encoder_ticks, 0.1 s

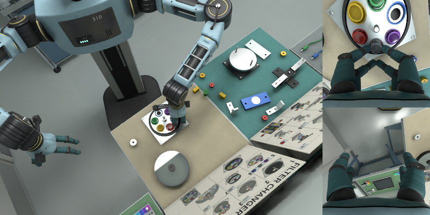R joints 109 41 -97 83 -76 97 132, 527 -214 234, 0 0 -100, 0 100 0, 112, tips 19 -66 131, 19 66 131, -19 66 131, -19 -66 131. L joints 94 54 -108 107 -92 76 -137, 456 221 47, 0 0 -100, -98 18 0, 20, tips 19 18 131, 19 -18 131, -19 -6 127, -19 6 127. Torso joints 703. Base. Camera 827 139 995, -41 3 -91, 28 96 -10
3290,2518,946,2998,1178,3156,3552,112,19,-66,131,19,66,131,-19,66,131,-19,-66,131,3119,2658,824,3267,1002,2909,490,20,19,18,131,19,-18,131,-19,-6,127,-19,6,127,703,0,0,2048

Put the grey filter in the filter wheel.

3290,2519,946,2999,1179,3156,3552,112,19,-66,131,19,66,131,-19,66,131,-19,-66,131,3112,2656,822,3265,995,2902,491,6,19,15,131,19,-13,130,-19,-5,127,-19,5,127,703,0,0,2048
